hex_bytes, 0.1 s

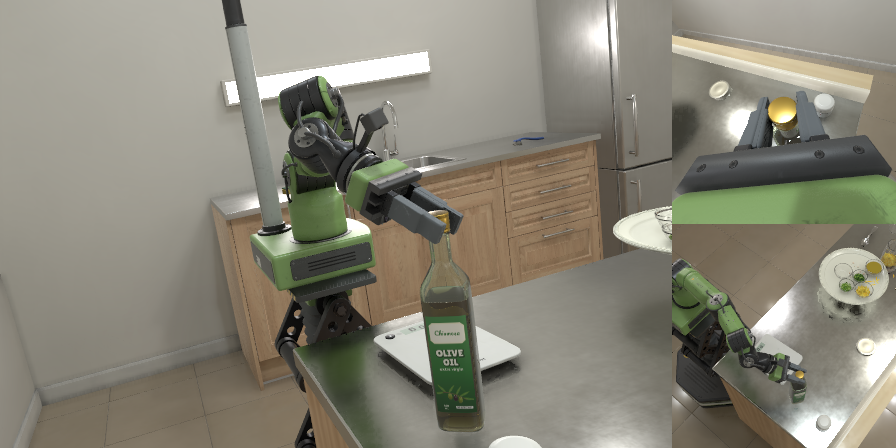R 105 183 720, 65 50 -57, -66 0 -75, 32. Camera 460, -4 22 98, 99 16 0

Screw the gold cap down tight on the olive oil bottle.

7F28008138037E5804FEA
